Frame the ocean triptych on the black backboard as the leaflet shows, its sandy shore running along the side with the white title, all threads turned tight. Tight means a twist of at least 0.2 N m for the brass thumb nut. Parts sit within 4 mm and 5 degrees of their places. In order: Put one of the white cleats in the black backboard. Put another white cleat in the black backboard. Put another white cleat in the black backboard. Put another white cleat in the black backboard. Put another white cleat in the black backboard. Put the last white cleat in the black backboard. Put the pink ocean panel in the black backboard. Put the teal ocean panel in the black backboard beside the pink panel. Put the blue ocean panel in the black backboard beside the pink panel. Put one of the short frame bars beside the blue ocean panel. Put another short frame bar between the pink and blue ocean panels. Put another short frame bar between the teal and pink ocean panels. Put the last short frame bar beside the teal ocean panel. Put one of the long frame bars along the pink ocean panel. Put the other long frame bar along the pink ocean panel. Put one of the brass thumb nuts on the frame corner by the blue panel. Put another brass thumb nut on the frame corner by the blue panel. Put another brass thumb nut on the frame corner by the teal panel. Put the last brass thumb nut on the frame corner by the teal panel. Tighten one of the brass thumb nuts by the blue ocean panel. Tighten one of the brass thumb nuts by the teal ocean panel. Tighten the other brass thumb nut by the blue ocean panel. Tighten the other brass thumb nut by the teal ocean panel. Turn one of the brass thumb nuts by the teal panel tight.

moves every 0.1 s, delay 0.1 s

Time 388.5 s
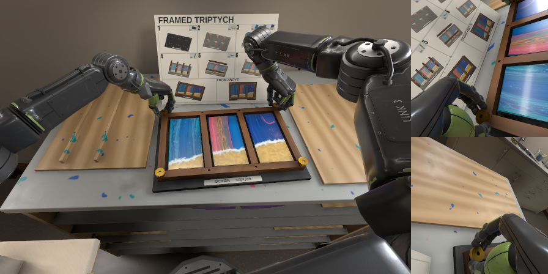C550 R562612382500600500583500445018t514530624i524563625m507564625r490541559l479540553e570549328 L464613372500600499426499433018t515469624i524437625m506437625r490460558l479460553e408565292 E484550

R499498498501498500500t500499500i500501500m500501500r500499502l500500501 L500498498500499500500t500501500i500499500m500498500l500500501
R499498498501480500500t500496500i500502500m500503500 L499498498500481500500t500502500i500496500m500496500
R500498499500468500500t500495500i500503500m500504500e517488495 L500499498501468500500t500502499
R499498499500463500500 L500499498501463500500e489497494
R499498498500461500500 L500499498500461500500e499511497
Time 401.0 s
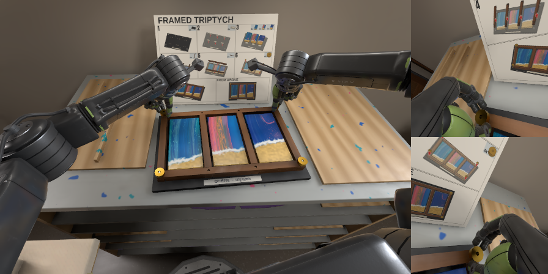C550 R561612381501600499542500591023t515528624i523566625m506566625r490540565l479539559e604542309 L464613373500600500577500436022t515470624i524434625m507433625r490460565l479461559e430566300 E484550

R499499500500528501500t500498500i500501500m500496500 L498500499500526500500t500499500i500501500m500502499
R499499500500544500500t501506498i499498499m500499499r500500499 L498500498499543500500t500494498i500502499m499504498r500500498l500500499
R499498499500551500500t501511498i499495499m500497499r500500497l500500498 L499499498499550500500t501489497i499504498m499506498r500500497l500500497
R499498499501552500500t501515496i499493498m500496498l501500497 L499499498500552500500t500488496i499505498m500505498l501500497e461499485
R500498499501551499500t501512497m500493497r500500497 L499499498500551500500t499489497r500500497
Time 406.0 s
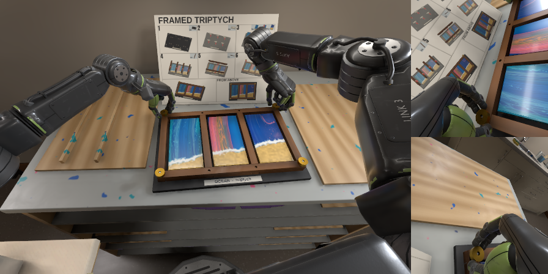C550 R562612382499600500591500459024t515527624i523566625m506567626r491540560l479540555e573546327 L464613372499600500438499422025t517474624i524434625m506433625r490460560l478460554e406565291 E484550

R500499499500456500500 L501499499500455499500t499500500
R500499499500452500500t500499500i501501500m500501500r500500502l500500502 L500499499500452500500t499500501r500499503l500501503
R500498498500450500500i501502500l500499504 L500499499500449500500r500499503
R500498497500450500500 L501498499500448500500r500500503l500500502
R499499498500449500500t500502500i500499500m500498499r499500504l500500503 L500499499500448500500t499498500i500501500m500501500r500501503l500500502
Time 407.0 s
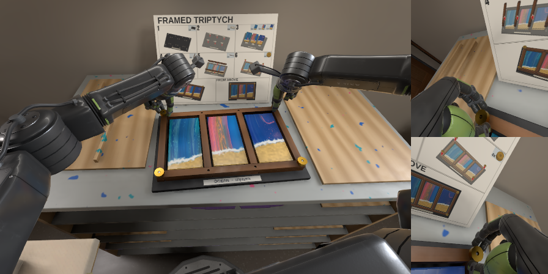C550 R561612381501600500538500593022t516528625i524564626m506564625r490540565l479539559e605542308 L463613373500600500580500440021t515470624i524436625m507434626r490460566l478461559e431563300 E484550

R498499500500547500500t500509498i500496499m500498499r500501499l500500499 L498500498500547500500t500496499i500501500m500503499
R499498500500551499500t501514497i499494498m500496498r500500497l500500497 L499500498499551500500t501490498i499502499m499506499r500500498l500500498
R500498499500553499500t501514497i499494498m499493498l501500497e458501526 L500500498500552500500t501485496i499504498m499508498r500500497l501500497e464501485
R500498499500552500500t502513497r500500497 L500499498500551500500t500487497i499506498
R500498499500550500500r500500497l501501497 L499499498500550500500i499507498r500500497l501499497e479497490
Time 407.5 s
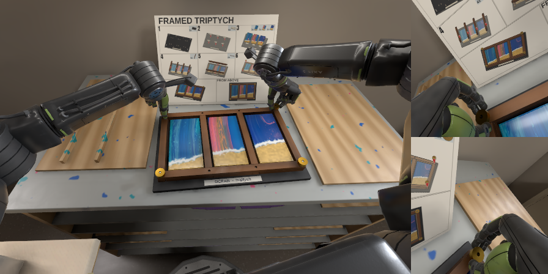C550 R562613382500600500593500537018t514530624i523561625m506564625r490540563l479539557e589542320 L464614372500600500512500401019t516470624i524436625m506437625r490460564l479461558e412564294 E484550

R500498499500544500500m500493497 L499499499500545499500m500506498r500500497
R500498499500541500500r500500497 L499498499501541499500l500500498
R499498499500539500500r500500497l500500498 L499499499501540499500r500500497l500500498
R499498498500539499500 L500499499500540500500
R499498498500533500500t501508498i500497499m500495498 L500499499500534500500t499492498i499504499m500503499
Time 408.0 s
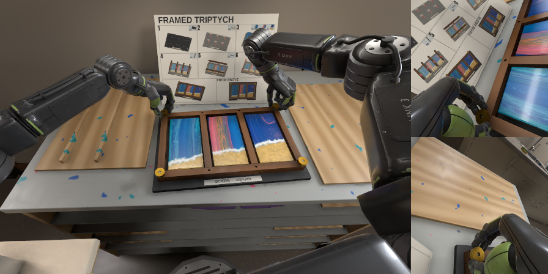C550 R562612382499600500589501455018t514530624i523561625m506564625r491540559l479540554e573547328 L464613372500600500435500424018t516469624i524437625m505437625r491460560l479460554e406565291 E484550

R499498499500514500500t500502500i500499500m500498500r500500501l500500501 L500499499501515499500t500498500i500501500m500501500r500500501l500500501
R499498499500494500500t500498500i500501500m500501500 L500498499501495500500t500501500i500498500m500498500
R499498498501476500500t500496500i499503500m500503500 L499499499500478500500t500503500i500496500m500495500
R499498498501465500500t500495500i499503500 L499499499500467500500i500496500
R499499498500461500500 L500499498500461500500e491499495
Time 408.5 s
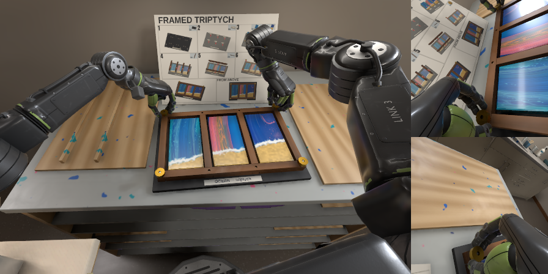C550 R562612382499600500583500444022t515529624i524564625m506566626r491540559l479540554e570548328 L464613372500600500425500434022t516472625i524435625m505435625r491460560l479460554e409566292 E484550

R500499499500459500500t500498500 L501498498501459500500t500502499r500500502l500500502e501513498
R500498499500457500500 L500499499501456499500t499501499r500500503l501501502e509518501
R500499498500454499500i500501500r500500502l501500501 L500499499500452499500t499501500m501499500r499499503l500501504
R500499498500451500500r500500503l500499503 L500498499500450500500r499500503e526498513
R500499498500449500500i501502500r499500504l500499504 L501498499500448500500l500500502
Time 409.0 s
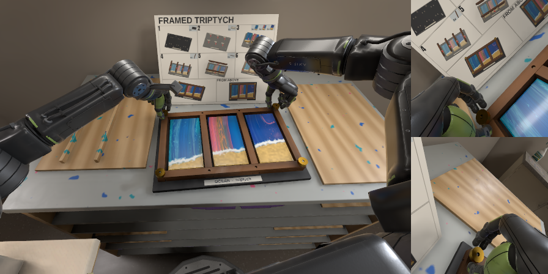C550 R562612382500600500598500520027t515526624i523566625m506568626r491540560l479540554e585542322 L464613372501600500494500400027t516474624i524432625m506432625r491460563l479461557e409570292 E484550

R500498498500449500500t500502500i501500500m500499500r499500505l500499505e536497475 L500498499500448500500t500499500r500500502l500500501e542495517
R499499498500449500500t501506499i500497500m500497499r499501503l500500502 L500500499500448500500t500494499i500503500m500502500r500500501
R499498498500454500500t500505500i500495500m500494500r500501502l500500502 L499499499500453501500t500494500i500505500m500504500r500500501e548486514
Rt500502500i500495500 Li500505500
R500498499500503501500t499498500i500496500m500495500r500500501 L498498498499502501500t500501500i500505500m500504500e499491501
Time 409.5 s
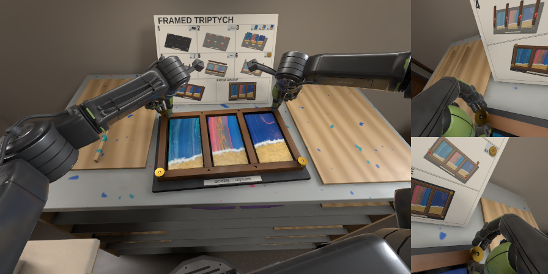C550 R561612381501600500542500591022t516528624i524565625m506565625r490540565l478539559e604542309 L464613373500600501577500436022t515471624i524435625m506433625r490460566l478461559e430567300 E484550

R498499500500528500500t500503499i500499499m500500499 L498500498499527500500t500498499i500501499m500501499e473496495
R498499500500544500500t501510498i499498499m500498499r500500498l501501498 L498500498499544500500t500493498i499503499m500503499r500500499l501499499
R499498499500550500500t502515497i499496499m500496498r500500497 L498499498500550500500t500487496i499505498m500504498r500500497l501499497
R500498499500552500500i499495499m500494498l501500497 L499499498500552500500e461500485
R501499499500552499500i499493498m499492497r500500497l501500497 L499499498500551500500t499487497r500500497
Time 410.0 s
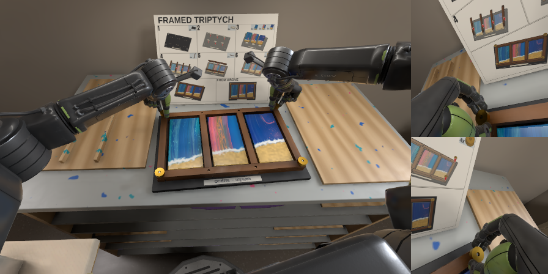C550 R561612382499600499580501559019t515530624i524562625m506564626r490540564l479540558e595541317 L464613373500600500536500407019t517470624i524437625m506436625r490460565l479461558e416565296 E484550

R500498499500550499500r500500497 L498499499500549500500i499506499r500500497l501500498
R500498499500545499500l500500498e465506516 L498499499500546500500m500504499l501499498
R500498499500541500500t501512496r500500497l500500498 L498499499500542500500t498489497r500500497l500500498
R499498499500540500500 L498499500500540499500r500499497l500500498
R499498499500539500500r500501497l500501498 L498499500500540499500
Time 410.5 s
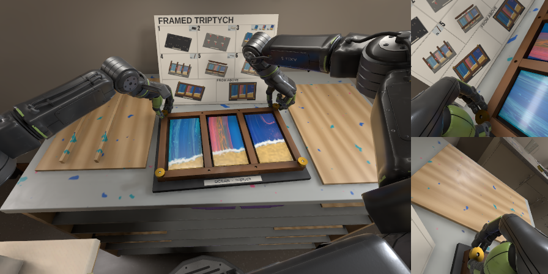C550 R562613382499600500597501475018t516530624i523561625m506564625r490540561l479539555e576545326 L464613372499600499452499413018t516469624i524437626m507435625r490460560l479460554e406566291 E484550

R499498499501537500500 L499500500501539499500t499488496i499505498r500499497l500499498
R499498499501526500500 L499500500501527499500e517499509
Rt501510497i499495498r500501498l500501498
R498498499500501500500t501511497i499494498 L500499500500502500500r500499499l500499499
hold
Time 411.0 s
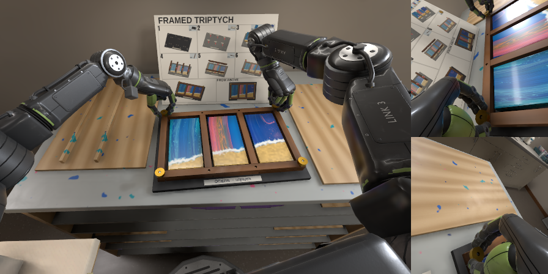C550 R562613382499600500570500429017t516531624i524562625m506564625r490541557l478541552e566550330 L464613372500600500414500449018t516470624i524438625m507436625r490459557l478459552e411567294 E484550

Rr499501499l500501499 L500499500
L499499499t498488497r499498499
hold
hold
hold
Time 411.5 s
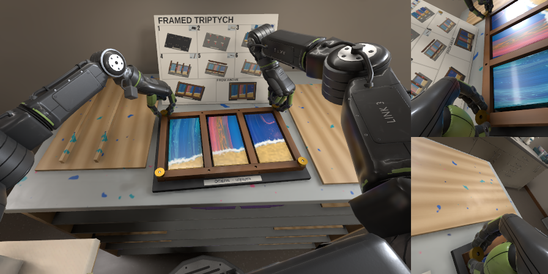C550 R562613382500600500570500429017t516531624i524562625m506564625r490542556l478542551e566550330 L463613372500600500414500449018t516470624i524438625m507436625r490457556l478458551e411567294 E484550

Rt500511497r500501500
R499498499500495500500t500505499i500497499m500496499 L500500500500496500500t499495498i500502499m500502499
R498499499500489500500t500499500i500501500m500501500r500499500 L500500500500490500500t500501500i500499500m500499500
R498499499500478500500t500498500i500502500m500503500r500499500 L499499500500479500500t500502500i500497500m500497500
R499498499500467500500t499496500i500503500m500504500 L499499500500468500500t500503500i500496500m500496500
R500498499500462500500 L501499498501463499500i500497500e490501495
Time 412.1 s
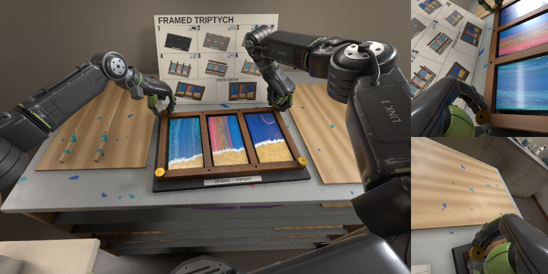C550 R562613382500600499581500442021t516530624i524564625m506566626r490542556l478542551e569549329 L463613372500600500423499436021t515471624i524436625m507434625r489457556l478458551e409566292 E484550

R500498499500460500500t500498500 L501499498501460499500m500499500e499513497
R500499498500457500500 L500499499500457499500i500499500r500501502l500500501e509519501
R500499498500454500500i500502500r500500503l500499501 L500498499500453500500t500501500i500499500r500502504l501502503
R500499498500452500500t500499500r500499504l501498505 L501499499500450500500r501504505l501503504
R500498498500450500500t499499500r500498508l500498504 L501498500500449500500i500499500r500502506l500501504e533495516
